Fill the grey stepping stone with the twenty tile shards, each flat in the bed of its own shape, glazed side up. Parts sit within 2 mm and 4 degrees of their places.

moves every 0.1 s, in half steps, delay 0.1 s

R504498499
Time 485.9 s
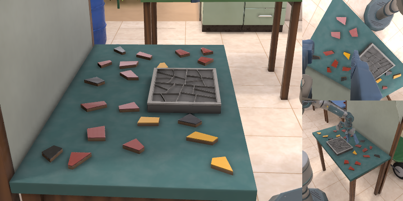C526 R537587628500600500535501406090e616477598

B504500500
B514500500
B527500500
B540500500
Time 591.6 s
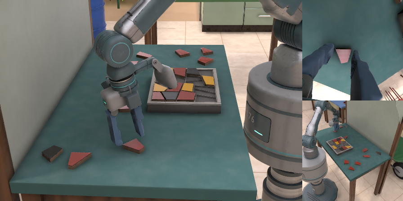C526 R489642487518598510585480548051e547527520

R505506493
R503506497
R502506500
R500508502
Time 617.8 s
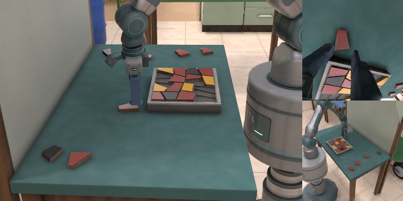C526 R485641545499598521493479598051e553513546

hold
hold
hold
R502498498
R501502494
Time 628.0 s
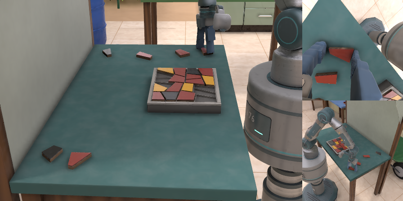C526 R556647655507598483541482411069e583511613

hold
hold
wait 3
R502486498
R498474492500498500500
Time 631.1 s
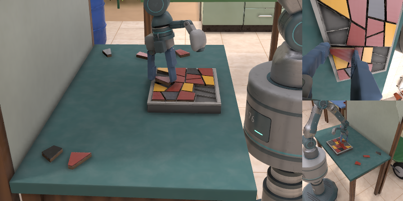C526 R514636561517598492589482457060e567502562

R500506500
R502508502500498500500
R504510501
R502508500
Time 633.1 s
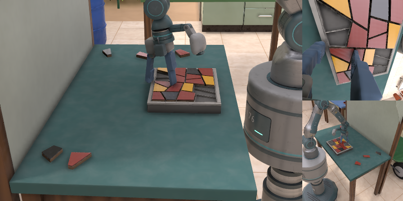C526 R514639561517598492589482458066e565504563

hold
hold
R502488500
R500480500
R495472507500504502500
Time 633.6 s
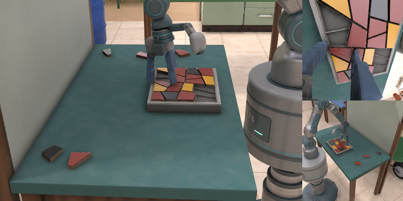C526 R514637561517598492589482458066e566503562

R490472519500508502471
R481480535500514502500
R470488549502520502500
R457496566502528502500
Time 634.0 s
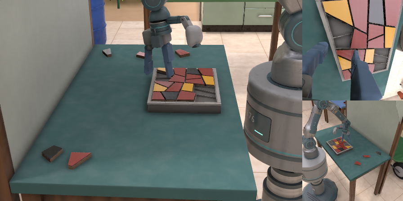C526 R509633568514599491585483450045e567503565

R448498583502534502500
R438500601503542503500
R430498613505546505500
R427498618505548505500
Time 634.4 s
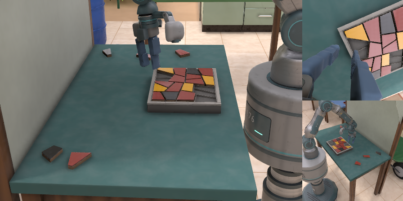C526 R496633588510599489567485427037e560508575

R425498620505548503500
R423498621507550503500
R423500621507550505500
R423498621508548507500
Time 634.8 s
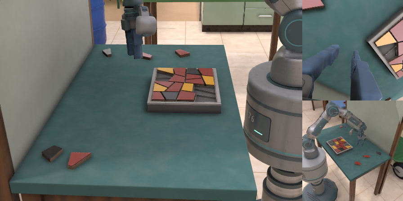C526 R480633613505599489537488408037e551518588

R423498621508548509500
R423498621510548508500
R423500621508550510500
R426500616508548510500
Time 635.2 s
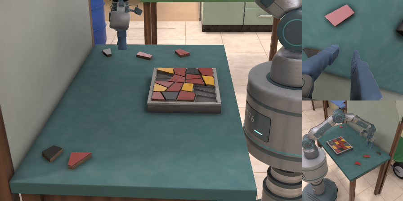C526 R464633639497600493504493400037e543532600

R433504606506544511500
R441514590506536511500
R452526574506530511500
R463532555506522509500
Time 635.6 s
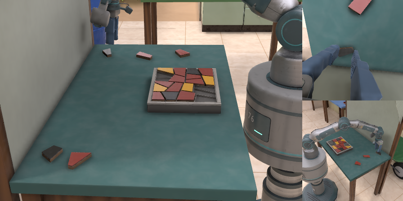C526 R452636658490599498476496403037e536550610

R473532538504516509500
R486528521503510505500
R496518509503504503500
R498508500
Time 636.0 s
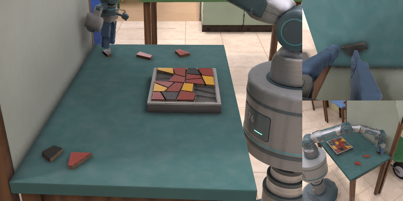C526 R448643664487599501469496405037e534558613

hold
hold
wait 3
R505496497
hold
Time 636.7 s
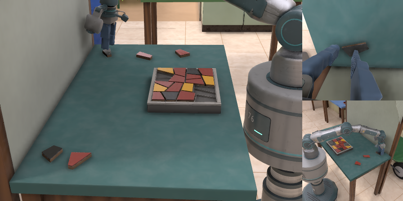C526 R447643664486599501469497405037e534558612

hold
hold
R499502496
R499508496
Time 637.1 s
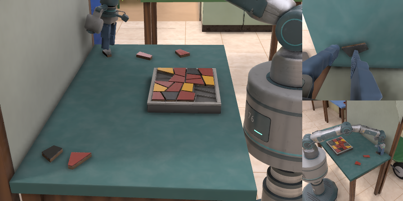C526 R447643664486599501469497405037e534558612

R499510496
R502506498
R503502497
hold
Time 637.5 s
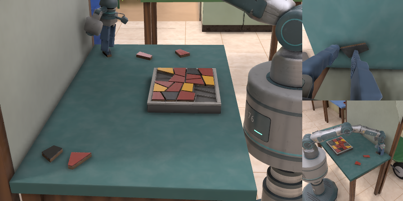C526 R447645664486599501469497405037e534559612

R510500498
R518500496
R528500496
R536500496
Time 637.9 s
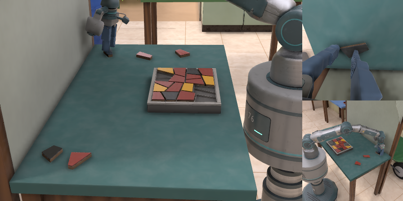C526 R449645663486599501469497405037e535555612

R542500497
R546500496
R544500495
R540500494
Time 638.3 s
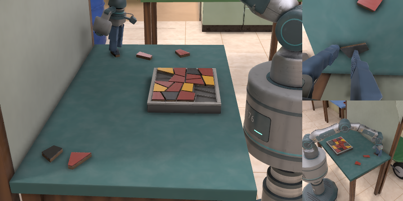C526 R458645663486599501469497405037e540547612

R530500496
R522498497
R514494499
R506488499
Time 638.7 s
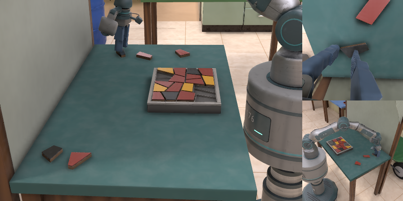C526 R462645663486599501469497405037e542543611

R503482495496506499500
R503476493491516498500
R501474487482546500500
R500476480470574504500
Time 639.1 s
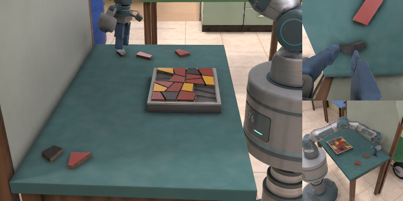C526 R462641661486599497455491411037e543542612

R501486475467590509500
R500498480471590510500
R501504485483562508500
R502506491492532502500
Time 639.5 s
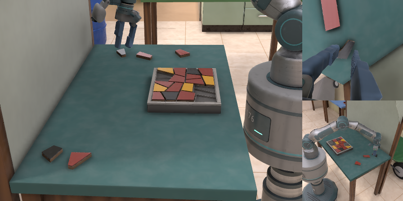C526 R462641658476596488415473454037e546539612

hold
hold
R502496500
hold
R502498500
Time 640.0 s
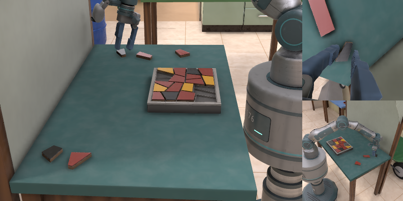C526 R462641657475596488413473458037e546539612

R502502498
R502506498500502500500
R503508497
R504508499
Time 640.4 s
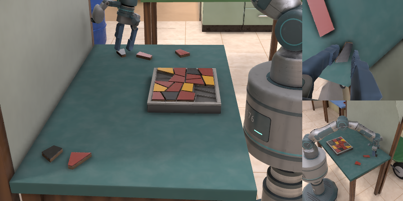C526 R461643657476596488413473459037e545539612

R504508499
R502508500
R502508498
R502506498
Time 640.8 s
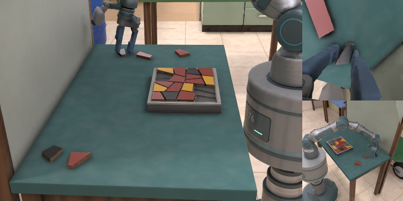C526 R461645657476596488413473459037e545540613

R504504499
R502502500
R502502500
R502504500
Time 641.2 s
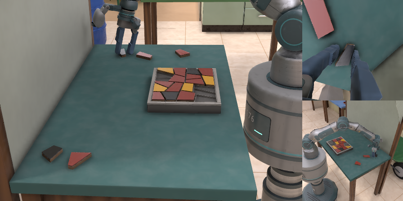C526 R462646657476596489413473459037e545541613

R502496500
hold
hold
hold
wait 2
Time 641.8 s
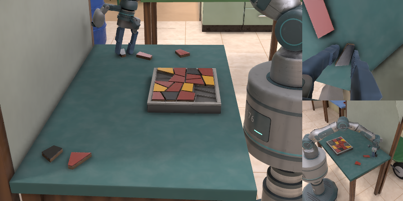C526 R462646657476596488413473459037e545541613

hold
hold
hold
R502496498500500502487
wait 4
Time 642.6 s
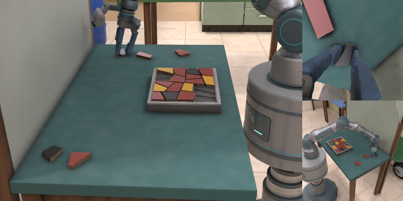C526 R461646657475596489413472459028e545541613

hold
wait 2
R503486497500498500500
R505474495500496500500
R510458490500490500500
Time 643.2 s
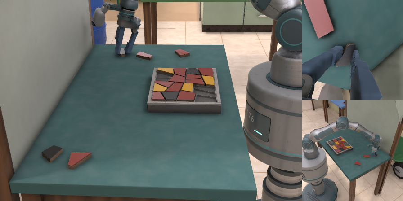C526 R462644657475596488414472458027e545539613

R516448480500480500500
R526444468500468500500
R534450458498456500500
R540466449498444498500
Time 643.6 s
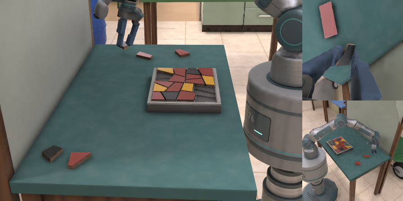C526 R466634651478596484425472440027e549532609

R548482439498434498500
R558492426500422498500
R567494418500412500500
R574496413498402498500
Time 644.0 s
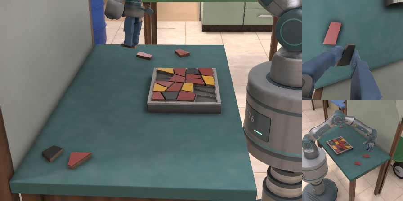C526 R477632637490596475467473410027e552525604

R577498408498396498500
R579498408500394498500
R580496405500394498500
R579496408500394498500
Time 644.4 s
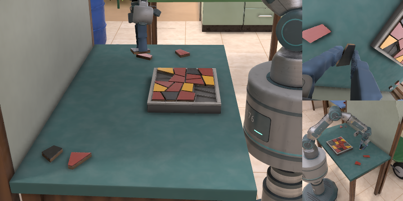C526 R493632618509596475537473411027e555517594

R577496410500394498500
R577496412500394498500
R577496412500394498500
R575498412500396498500
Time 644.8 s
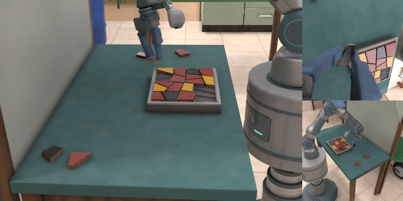C526 R508632600524596489589473462027e560509581

R573498411500396498500
R574496413500396498500
R572496413500396498500
R567496418500400500500
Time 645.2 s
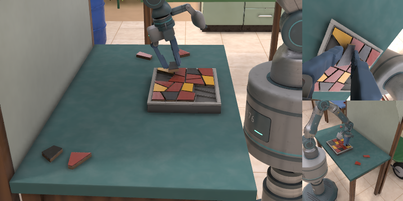C526 R524632579525596513587472542027e570501566

R561496422498408500500
R555496431498418498500
R548498439498428498500
R540500449498440500500
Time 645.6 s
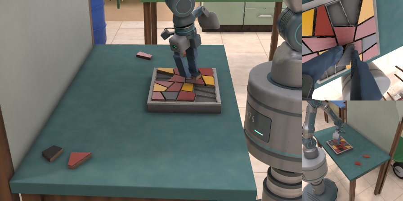C526 R534632567515596523553472580027e583496557

R534502456498452500500
R524508468500464500500
R516512478500474500500
R512514487498486498500
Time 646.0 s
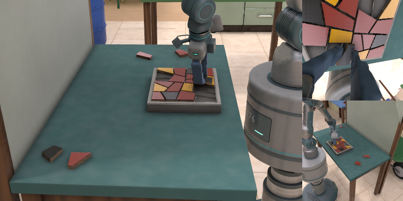C526 R539634559508596527528472592027e587495554

R507510494498494500500
hold
R502500500500500500500
R502498500
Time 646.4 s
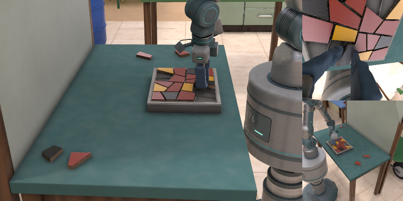C526 R540636559507596527526472593027e586495553

hold
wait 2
R500498502
hold
R500498502
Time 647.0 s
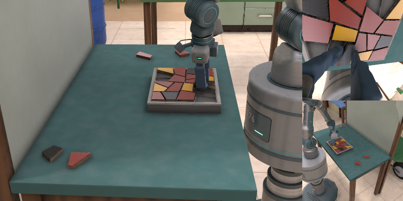C526 R540636559508596527526472593027e586495553

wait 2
R502500500
R502504500
R502506500
R502508500
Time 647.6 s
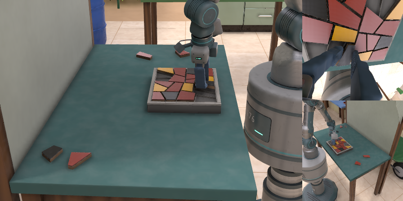C526 R540637559508596527526472593027e585495553

R502508500
R502508500
R502506500
hold
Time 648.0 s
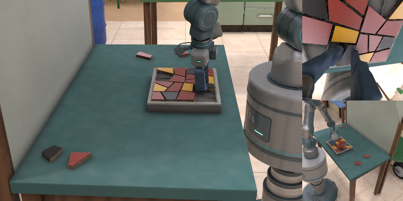C526 R540639559508596527526472593027e583496553

hold
hold
R502500502500500500510
R502500502500500500506
hold
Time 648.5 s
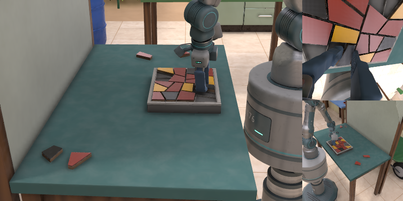C526 R540639559508596527526472593034e582496553

hold
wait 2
R502488500
R500480502
R496470509
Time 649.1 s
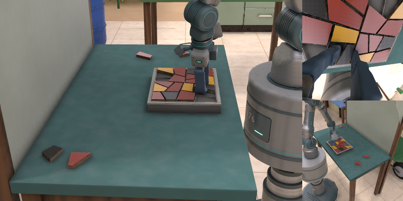C526 R540637559508596527526472593033e584496553

R492468520500502500505
R484476538500506500500
R475486556500510500500
R463494575500512500500
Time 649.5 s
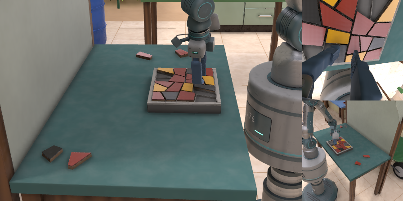C526 R536633566509596526529473592038e586495556

R454496592500514502500
R448498609502516502500
R443498618502516502500
R442498623502518500500
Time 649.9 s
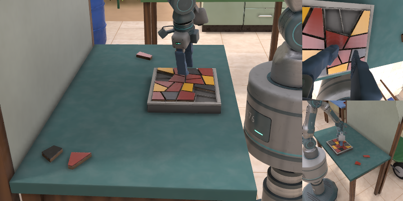C526 R525632588511596524539473588038e578498564

R442498623502518502500
R440500621502518502500
R442498621502518502500
R440498621502518502500
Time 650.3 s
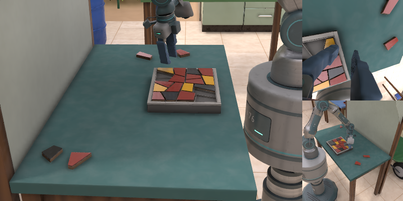C526 R513633613515596522551474582038e567504576

R442498621502518502500
R443500618502516502500
R446504612502516502500
R451512598504514501500
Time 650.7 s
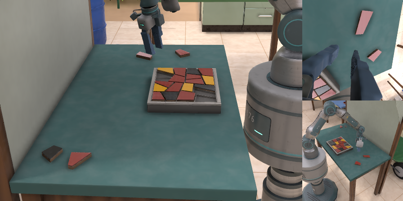C526 R501633638517597520560474575038e557514590

R460524582504512501500
R470532560502508502500
R480532543502506502500
R488526523
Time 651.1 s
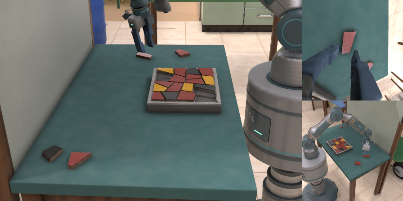C526 R494639652519596519565473571038e550524598

R496518509
R500510502
hold
hold
